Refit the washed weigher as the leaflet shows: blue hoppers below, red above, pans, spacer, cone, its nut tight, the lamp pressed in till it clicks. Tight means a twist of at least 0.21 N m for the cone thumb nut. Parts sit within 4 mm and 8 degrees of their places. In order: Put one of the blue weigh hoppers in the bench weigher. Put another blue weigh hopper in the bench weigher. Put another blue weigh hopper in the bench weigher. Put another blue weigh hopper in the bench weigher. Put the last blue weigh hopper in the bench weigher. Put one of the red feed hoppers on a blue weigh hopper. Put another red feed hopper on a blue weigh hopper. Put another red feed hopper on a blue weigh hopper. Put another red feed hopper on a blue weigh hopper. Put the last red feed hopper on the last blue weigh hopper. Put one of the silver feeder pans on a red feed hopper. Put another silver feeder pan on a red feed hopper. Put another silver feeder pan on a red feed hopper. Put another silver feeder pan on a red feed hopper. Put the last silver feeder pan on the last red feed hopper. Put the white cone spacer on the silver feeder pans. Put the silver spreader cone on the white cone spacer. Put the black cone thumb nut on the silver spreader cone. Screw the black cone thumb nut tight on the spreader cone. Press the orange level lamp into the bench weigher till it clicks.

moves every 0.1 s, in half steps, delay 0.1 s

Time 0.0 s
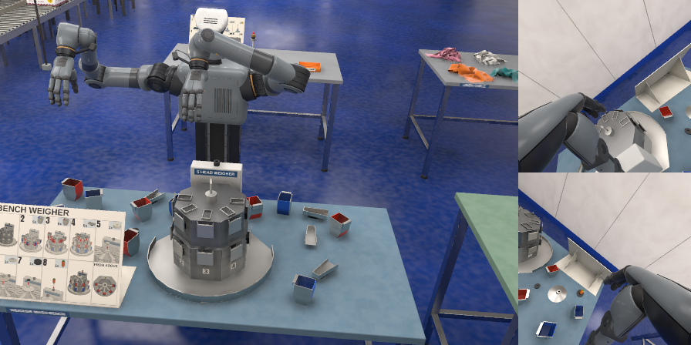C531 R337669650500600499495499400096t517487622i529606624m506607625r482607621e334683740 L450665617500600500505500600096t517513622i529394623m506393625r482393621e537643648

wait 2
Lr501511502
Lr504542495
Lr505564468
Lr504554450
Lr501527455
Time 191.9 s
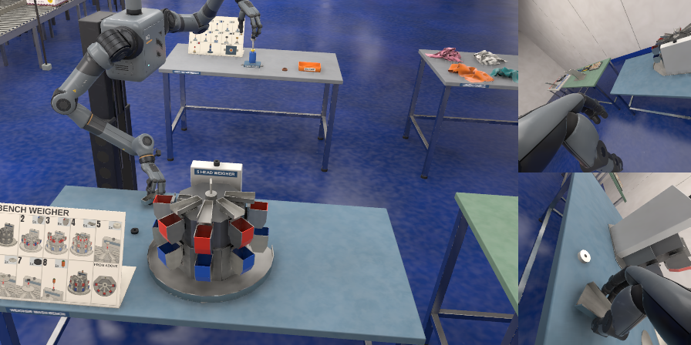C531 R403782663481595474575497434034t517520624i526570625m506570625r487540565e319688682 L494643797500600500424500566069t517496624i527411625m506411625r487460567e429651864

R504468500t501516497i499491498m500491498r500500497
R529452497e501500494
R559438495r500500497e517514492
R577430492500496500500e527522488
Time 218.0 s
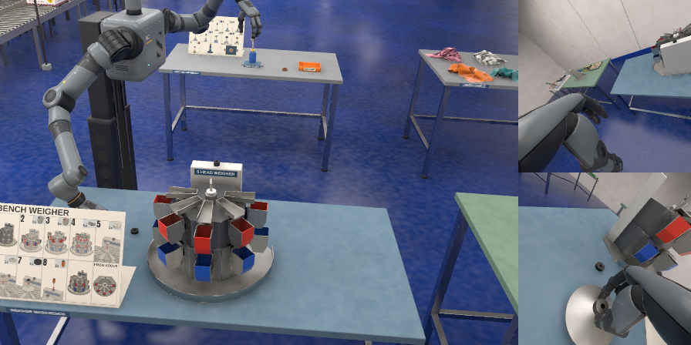C531 R366779600500600500600500495009t515528623i525564625m506544571r487541563e319684669 L494643797500600500424500566069t517496624i527411625m506411625r487460567e429651864

R542412488i499485495m500500497r500500497
R550406484
R553406483m500500497r500501497
R553406483
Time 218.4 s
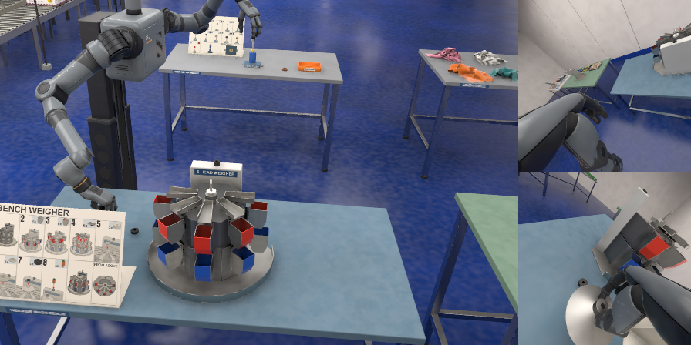C531 R375760597500600500600500495009t516528623i525564625m506544567r487541559e314677668 L494643797500600500424500566069t517496624i527411625m506411625r487460567e429651864

R553406483m500500497r500501498
R553406483
R555408482
R558410481m500501499r500501499
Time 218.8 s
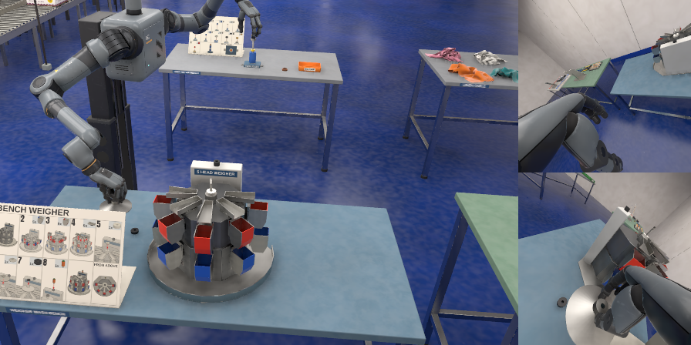C531 R385742594500600500600500495009t516528623i525564625m506544565r487542557e312671663 L494643797500600500424500566069t517496624i527411625m506411625r487460567e429651864

R561408480500500500500e512472457
R565412480e518472453
R569420481
R576424480
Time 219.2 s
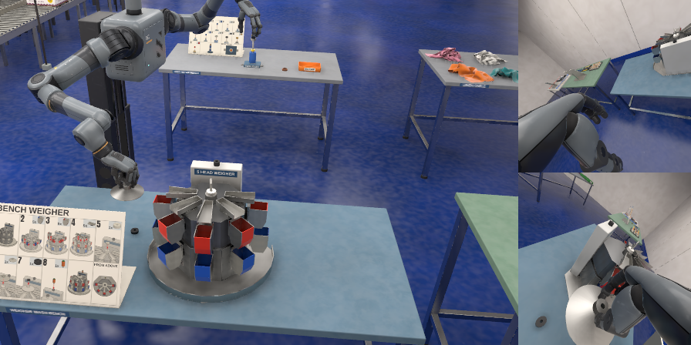C531 R400721589500600500600500495010t516528623i525564625m506545564r486543556e315665654 L494643797500600500424500566069t517496624i527411625m506411625r487460567e429651864

R582428481
R587432480
R588438483
R592442483e558470444
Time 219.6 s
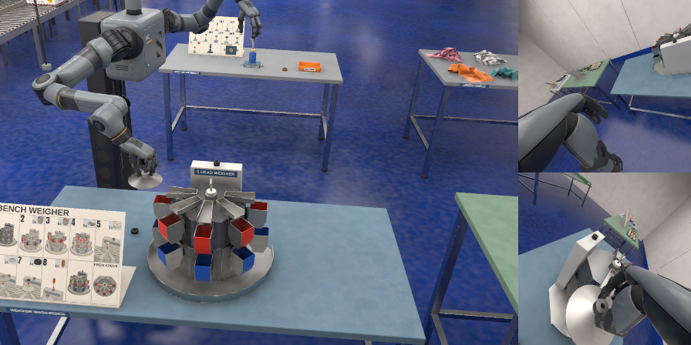C531 R418706585500600500600500495010t516528623i525564625m506545564r486543556e324662642 L494643797500600500424500566069t517496624i527411625m506411625r487460567e429651864

R593448485t505514497
R596452484
R599458486
R601466487
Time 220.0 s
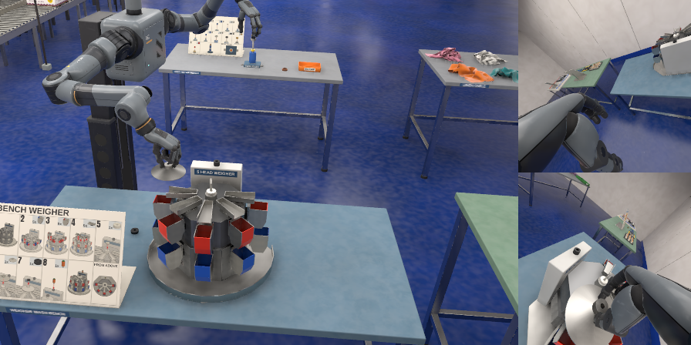C531 R439695582499600501600501495010t517528623i525564625m506545564r486543556e338655630 L494643797500600500424500566069t517496624i527411625m506411625r487460567e429651864

R603476487
R603492487
R599506488
R581520493
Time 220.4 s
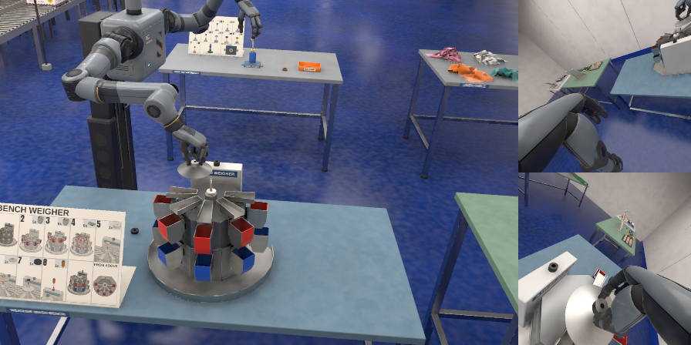C531 R458691579499600501600501495010t517528624i525564625m506545564r486543556e357649623 L494643797500600500424500566069t517496624i527411625m506411625r487460567e429651864

R560524497
R532518501
R510508502t502515496
hold
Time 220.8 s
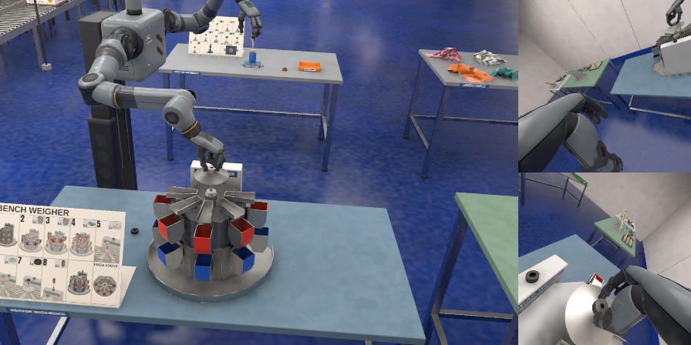C531 R472695577499600500600501495010t518528624i525564625m506545564r486543556e370651622 L495643797500600500424500566069t517496624i527411625m506411625r487460567e429651864

hold
hold
hold
hold
